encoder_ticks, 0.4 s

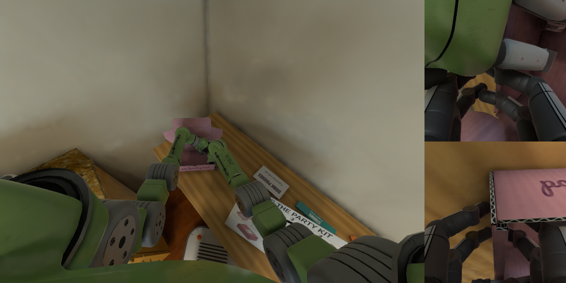R joints -30 16 35 27 19 -75 -51, 558 73 27, 23 10 -97, -23 97 4, 10, tips 19 -12 145, 18 14 145, -18 12 146, -18 -11 145. L joints 7 15 37 23 72 -86 -69, 606 80 82, 20 -68 -71, -19 68 -71, 0, tips 19 -8 140, 18 -14 149, -18 -18 150, -18 -13 135. Torso joints 824. Base. Camera 100 10 863, 59 10 -80, 16 -99 0
1703,2228,2444,2356,2260,1198,1468,10,19,-12,145,18,14,145,-18,12,146,-18,-11,145,2122,2214,2473,2308,2870,1065,1257,0,19,-8,140,18,-14,149,-18,-18,150,-18,-13,135,824,0,0,2048

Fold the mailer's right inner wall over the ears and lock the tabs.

1705,2245,2430,2346,2259,1205,1464,12,18,-12,145,18,16,145,-18,8,145,-18,-8,145,2124,2235,2441,2296,2868,1077,1233,0,18,-19,132,18,31,121,-18,28,121,-18,-27,126,823,0,0,2048
